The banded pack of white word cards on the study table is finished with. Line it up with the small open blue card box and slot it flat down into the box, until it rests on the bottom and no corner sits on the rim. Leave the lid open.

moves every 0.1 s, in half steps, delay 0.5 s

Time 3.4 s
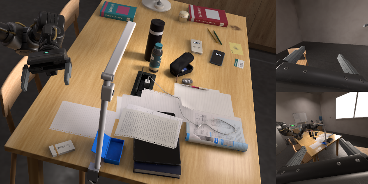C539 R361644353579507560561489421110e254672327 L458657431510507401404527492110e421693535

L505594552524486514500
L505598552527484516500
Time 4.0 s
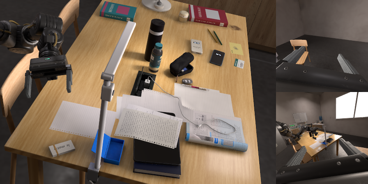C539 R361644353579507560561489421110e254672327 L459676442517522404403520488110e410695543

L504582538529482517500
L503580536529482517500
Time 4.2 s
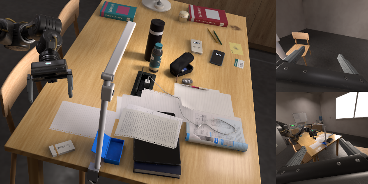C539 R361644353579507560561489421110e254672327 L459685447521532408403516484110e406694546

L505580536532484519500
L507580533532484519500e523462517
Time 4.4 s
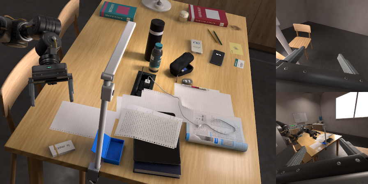C539 R361644353579507560561489421110e254672327 L460696453524545414403511479110e404693549

L506580531531484517500e529458515
L505582528529482517500e530470505
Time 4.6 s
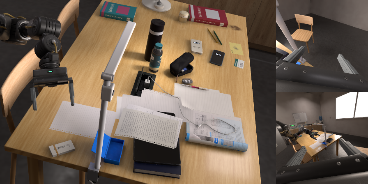C539 R361644353579507560561489421110e254672327 L460703455526553419404509475110e403692551

L505586526529482517500
L507592521531484517500
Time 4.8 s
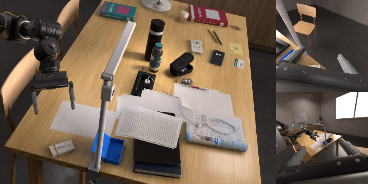C539 R361644353579507560561489421110e254672327 L460711459527562426405505470110e404690552

L510594514529484515500
R500500500 L510588506524486512500
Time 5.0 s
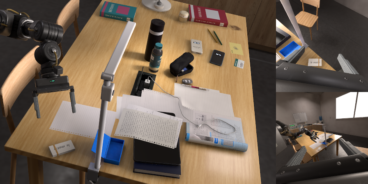C539 R361644353579507560561489421110e254672327 L461719462526571435406503465110e407685553

L508578500517490510500
L509560494
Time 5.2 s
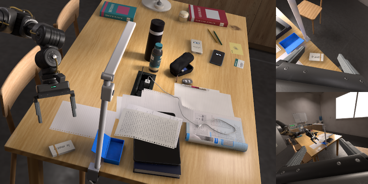C539 R361644353579507560561489421110e254672327 L461727465525579444408501460110e410684553

L506544492
L504526493502500500500
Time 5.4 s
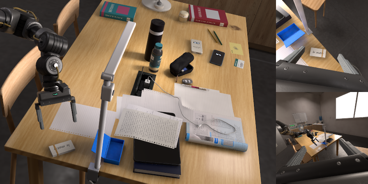C539 R361644353579507560561489421110e254672327 L463737466524585454411500455110e414683550

L503514495
hold
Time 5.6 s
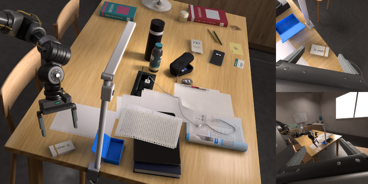C539 R361644353579507560561489421110e254672327 L464745466522589460413500451110e417685546

hold
hold
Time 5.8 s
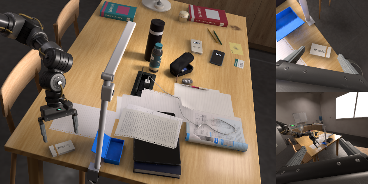C539 R361644353579507560561489421110e254672327 L464750465521590461413500451110e417687544

hold
hold
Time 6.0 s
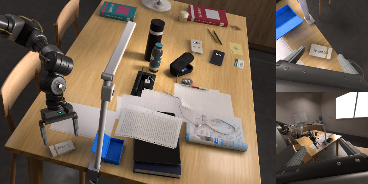C539 R361644353579507560561489421110e254672327 L465752465521590462413500451110e418688543

L500508498
L501518498
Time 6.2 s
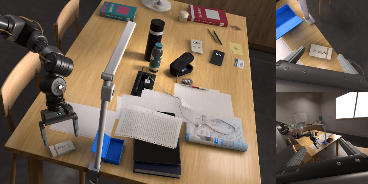C539 R361644353579507560561489421110e254672327 L465752465522590462413500451110e418688543

L503530495500502500500e489522488
L502534493
L502532493
L503522495
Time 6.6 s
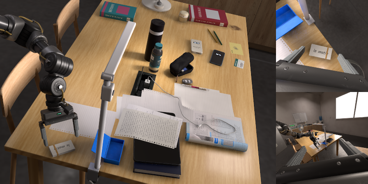C539 R361644353579507560561489421110e254672327 L465752465522590462413500451110e417688543

L501516498
L501510498
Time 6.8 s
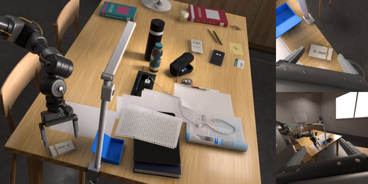C539 R361644353579507560561489421110e254672327 L465756464521590462412500452110e417690542

hold
L500502498
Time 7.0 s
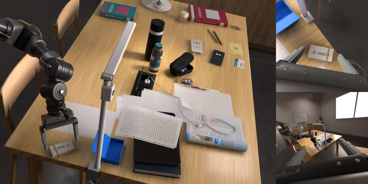C539 R361644353579507560561489421110e254672327 L465759463521590462412500452110e416692541

hold
L500500500500500500473
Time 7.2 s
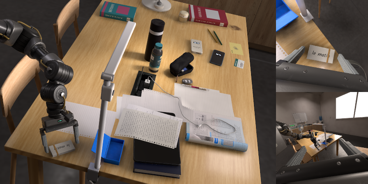C539 R361644353579507560561489421110e254672327 L466760463521590462412500452110e415693540

L500500500
hold
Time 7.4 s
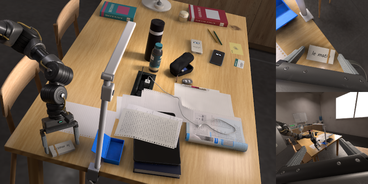C539 R361644353579507560561489421110e254672327 L466761463521590462412500452110e415693540

hold
hold
hold
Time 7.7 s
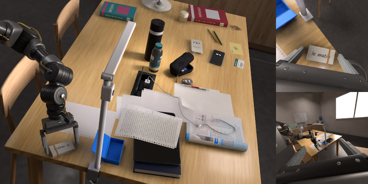C539 R361644353579507560561489421110e254672327 L466761463521590462412500452110e415694540

hold
hold
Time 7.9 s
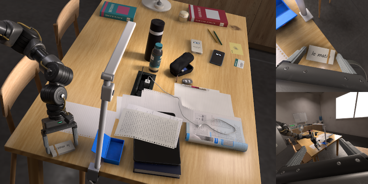C539 R361644353579507560561489421110e254672327 L466761463521590462412500452089e415693540

L500484500
L502466501
L507444504
L515430509500498500500
L529424517500488500500e530458511
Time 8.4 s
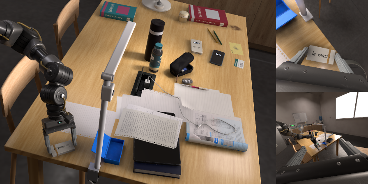C539 R361644353579507560561489421110e254672327 L466761463521590462412500452089e415693540

L545432522500474500500e528464505
L554450523500464502500e529464501
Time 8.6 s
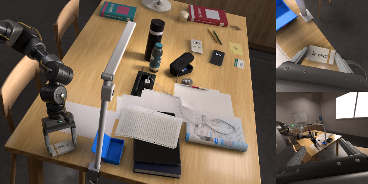C539 R361644353579507560561489421110e254672327 L466757463521590462412500452089e416692540

L557466522500460502500e533454502
L559478520500460500500e532462496
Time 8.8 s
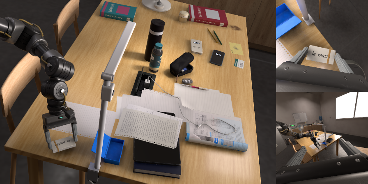C539 R361644353579507560561489421110e254672327 L467752464522590462413500451089e419688542

L560486518500462498500
L564492515500460498500
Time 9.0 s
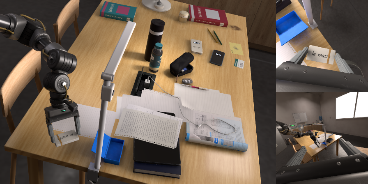C539 R361644353579507560561489421110e254672327 L471744466525590463417500444089e422684543

L561496511502460500500
L564500508502460500500
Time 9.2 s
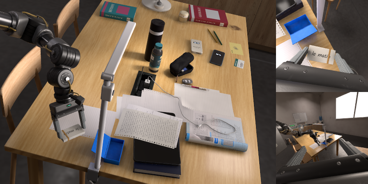C539 R361644353579507560561489421110e254672327 L477741468529590467425499434089e425680543

L566506506500462500500
L565510502500462500500
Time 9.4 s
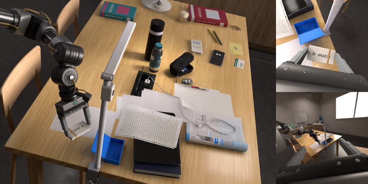C539 R361644353579507560561489421110e254672327 L483739470533590471435500424089e428677542

L564514498500462500500
L560520491500464498500
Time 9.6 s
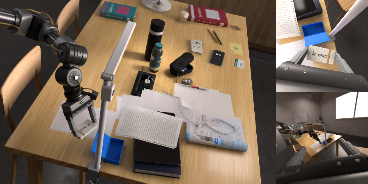C539 R361644353579507560561489421110e254672327 L489739471537590476446500416089e431676539

L550526487500470498500
L537528484502482500500
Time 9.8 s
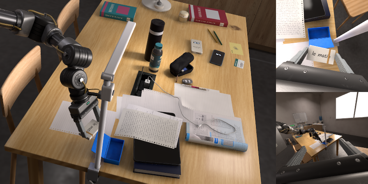C539 R361644353579507560561489421110e254672327 L496739472539590481458500409089e434676535

L525528485502492500500
L514522490
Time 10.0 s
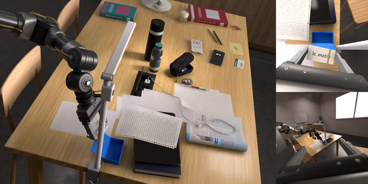C539 R361644353579507560561489421110e254672327 L502741472541590487470500404089e437677530

L507514494
hold
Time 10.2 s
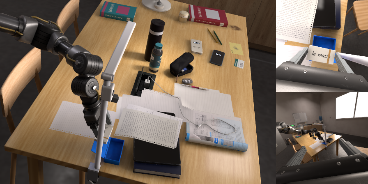C539 R361644353579507560561489421110e254672327 L508743471543590491481500402089e439679525

hold
hold
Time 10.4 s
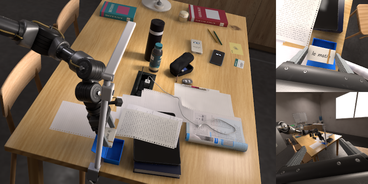C539 R361644353579507560561489421110e254672327 L511747469543590494485501401089e440681521

hold
hold
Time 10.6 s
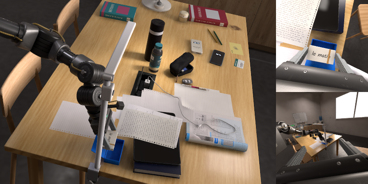C539 R361644353579507560561489421110e254672327 L512748469543590494485501401089e440682520

L502502500
L503504497
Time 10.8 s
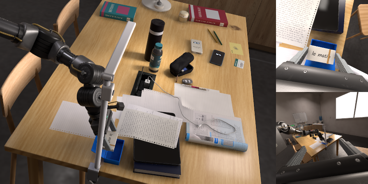C539 R361644353579507560561489421110e254672327 L512748468543590494485500401089e440682520

L507506496
L507506496
L509508496
L509506496
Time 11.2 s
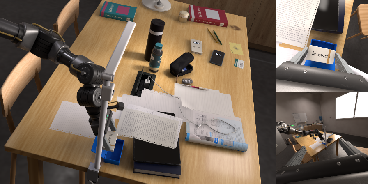C539 R361644353579507560561489421110e254672327 L512748468543590494485501401089e440682519

L509506496
L507506496
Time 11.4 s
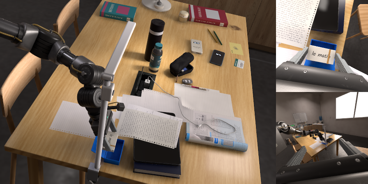C539 R361644353579507560561489421110e254672327 L512749468543590494485500401089e440682519

L507508496
L507508496
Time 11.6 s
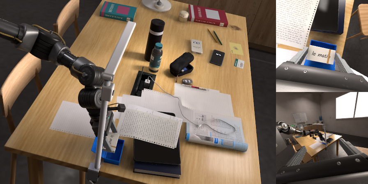C539 R361644353579507560561489421110e254672327 L513750468543590494485501401089e440682518

L507508496
L507506496
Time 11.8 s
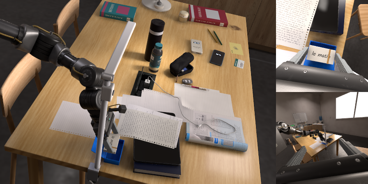C539 R361644353579507560561489421110e254672327 L514751467543590494485501401089e441682517

L507506496
L505508497
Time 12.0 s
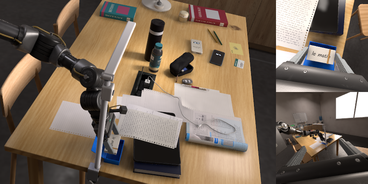C539 R361644353579507560561489421110e254672327 L515751467543590494485500401089e441683516

L504510499
L504510499
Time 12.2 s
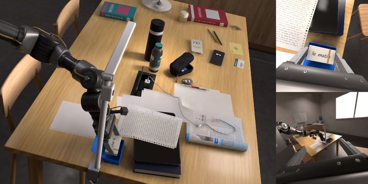C539 R361644353579507560561489421110e254672327 L516752466543590494485500401089e441683515

L502510500
L500512500
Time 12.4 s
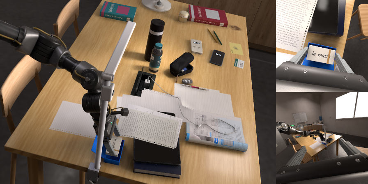C539 R361644353579507560561489421110e254672327 L517753466543590494485500401089e441683514

L500510500
L500508500
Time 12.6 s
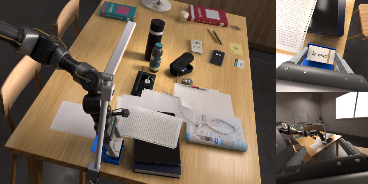C539 R361644353579507560561489421110e254672327 L517754466543590494485500401089e441684513

L500504498
hold
